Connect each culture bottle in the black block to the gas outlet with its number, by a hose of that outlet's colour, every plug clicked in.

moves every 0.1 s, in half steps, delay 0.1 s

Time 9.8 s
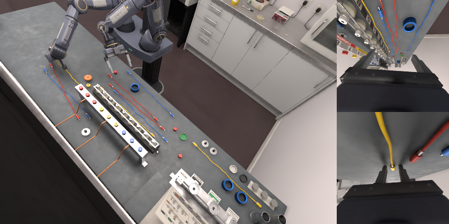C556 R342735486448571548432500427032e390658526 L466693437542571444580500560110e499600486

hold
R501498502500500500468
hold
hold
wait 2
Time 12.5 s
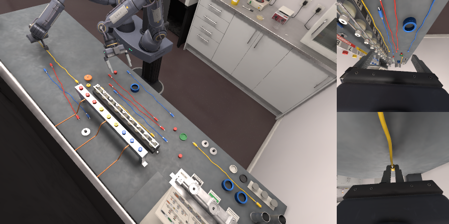C556 R306728517448571548432500427011e374648547 L466692437543571444580500560110e499600486

R494496508
hold
hold
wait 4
R502498499
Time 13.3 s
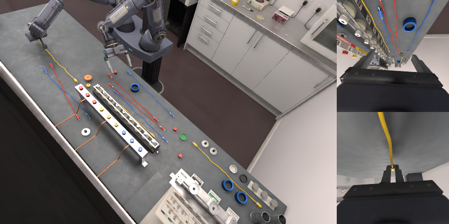C556 R304728519448571548432500427011e373648548 L466693437543571444580500560110e499600486

hold
hold
hold
L489502502500500500460
L473506503500502500460
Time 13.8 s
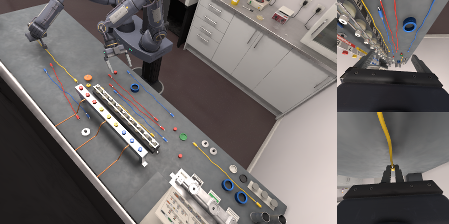C556 R304728519448571548432500427011e373649548 L466693437543571444580500560110e498600486

L447510504500504500460
L425516505500504500500
L402520507500506500460
L388524506500508500460
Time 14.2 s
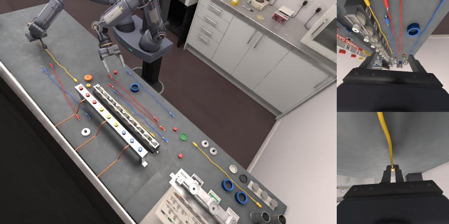C556 R304728518448571548432500427011e373649548 L456695437542571443581500559083e490603484

L383526507500508500469
L388526506498508501500
L385526505498508501500
L382526505498508501500
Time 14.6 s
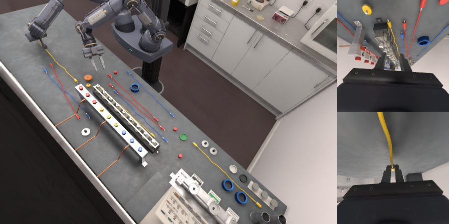C556 R304728518448571548432500427011e373648548 L431700439539571441584499555037e472613484

L385526505500508500500
L386526507501508502500
L396528506500508503500
R504498502 L410532504498506501500
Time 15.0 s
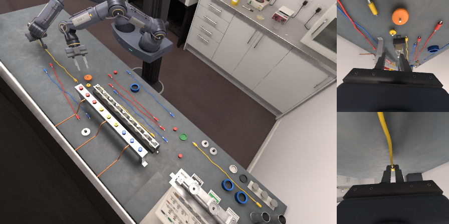C556 R304728519448571548432500427011e373648548 L406706440536571439586499550037e454628486

L435542502498506501500
L457550500
L479556500
L494556500
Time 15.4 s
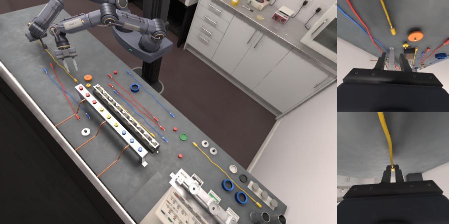C556 R304728519448571548432500427011e373648548 L390715441533571438588500547037e443644490

L502548499
L504534499
L504520499
hold
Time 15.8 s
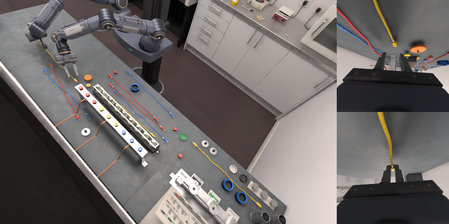C556 R304728519448571548432500427011e373648548 L389726441533571437588500547037e440651490

L503500500
hold
hold
hold
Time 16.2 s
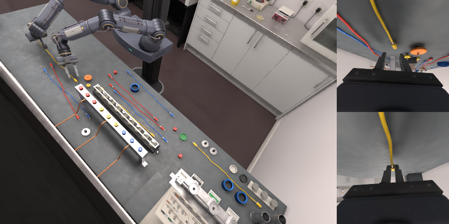C556 R304728519448571548432500427011e373648548 L389727440533571437588500547037e440652490

hold
hold
L504498499
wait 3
L503502500
L503510500
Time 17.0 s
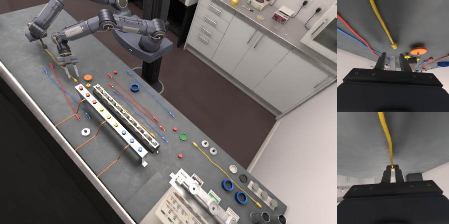C556 R304728519448571548432500427011e373648548 L389727440533571437588500547037e440652490

L504520499
L504526499
L504526502
L504522502
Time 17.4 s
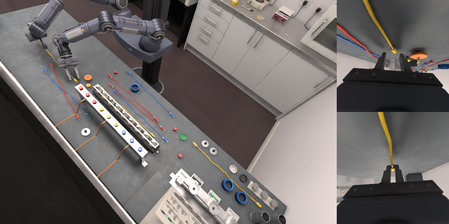C556 R304728519448571548432500427011e373648548 L390732440533571437588500547037e439655490

L503516500
L503510500
hold
hold
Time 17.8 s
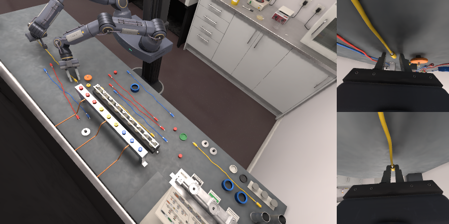C556 R304728519448571548432500427011e373648548 L390735440533571437588500547037e439657490

hold
L503498500500500500463
hold
hold
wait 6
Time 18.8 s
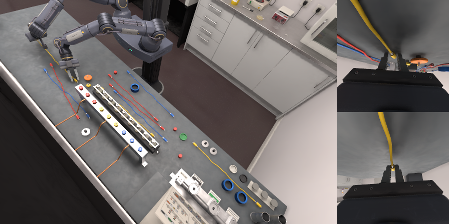C556 R304728519448571548432500427011e373648548 L390735440533571437588500547019e439657490

hold
hold
hold
hold
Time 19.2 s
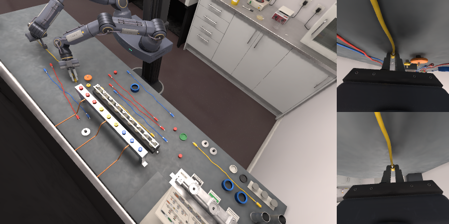C556 R304728519448571548432500427011e373648548 L390735440533571437588500547012e439657490

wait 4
R503492500497500497500 L501494502504500502500
R504484499495500494500 L501486504508500503500
R510470496487500488500 L501472507515500508500
R516460497481500482500e486474536 L501460513522500513500
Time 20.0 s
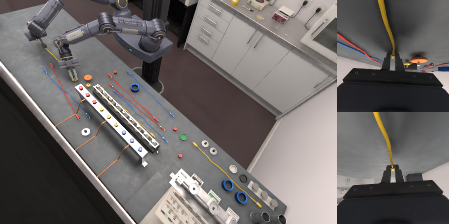C556 R304726518450573547432500427011e373647549 L389734441532573440588500547012e440655489

R523448496478500474500 L499448523531500518500
R530442495472500468500 L499442533537500521500
R537438494468502467500 L500438540541500522500e554444455
R544436496467502465500 L503436546543500521500e557450455
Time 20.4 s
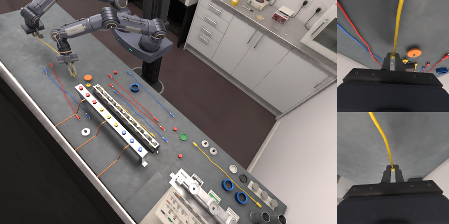C556 R309715517467589531432500427011e371636563 L389722446521589459588500547012e451639480

R550442493468504470500 L504440544538496522500e553458461
R554448495468510475500 L507446542534490523500
R560460495469520482500 L513454536528484526500
R564470497469528490500 L519462531521478524500
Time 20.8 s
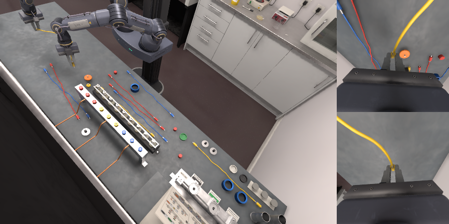C556 R318705516485598512429497430011e371630573 L389712454508598483587502549012e460632475

R568480496472534495500 L524470527516472524500
R568484496472538498500 L525474523513470523500
R571486496472540498500 L527474522513468523500
R571486496473540500500 L526474520513468523500
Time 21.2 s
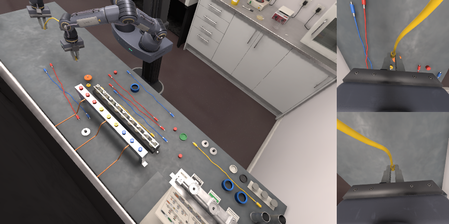C556 R332700515490599492414487450011e376620585 L393705460492600495575510566012e473622471

R570486494473540500500 L524472521513468523500
R570486494473540500500 L527472522511468525500
R570486497472540498500 L527472522511468525500
R570484497472540498500 L526472520513468523500
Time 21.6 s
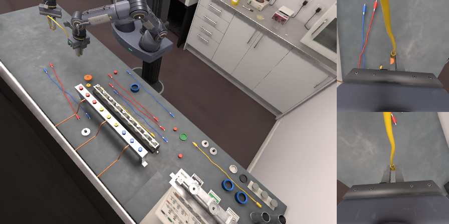C556 R346698514485596477404480481011e386610593 L398699465475597500555515582012e486614471

R567484497473540500500 L524472521513468523500
R567484497473540500500 L524472519511468525500
R565484498473540500500 L526472517511470525500
R565484498473540500500 L524472519513470523500
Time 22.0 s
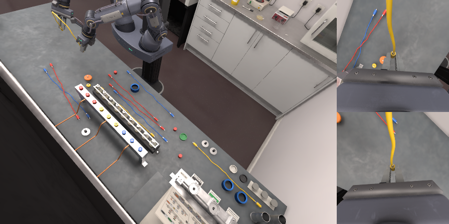C556 R362694513475589462404480518011e401600599 L404693469456590499528514595012e501605476

R564484500473538500500 L524474519511468522500
R561486500475536498500 L525474516510470520500
R561486500475538498500 L523472517510472520500
R557486501476538500500 L523474517510474520500
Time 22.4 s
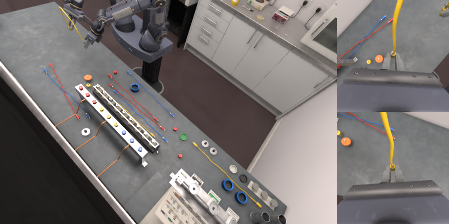C556 R374691513465582454411486543011e409596600 L408688472444582496506510599012e509600482

R552488502476536500500 L522476516510474520500
R549488502476532500500 L520478514509474519500
R543488500480526499500 L518480511508478515500
R530490500486518499500 L514486509504486510500
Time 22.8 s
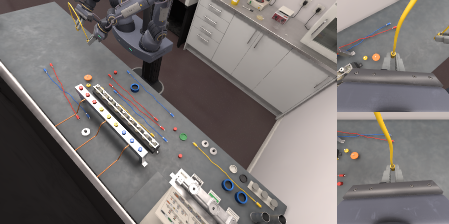C556 R387689513451572451426496568011e413595600 L413683476433573488484501599012e517595492

R517494501492510499500 L507492505502494506500
hold
R501500502500502500500 L501498502
hold
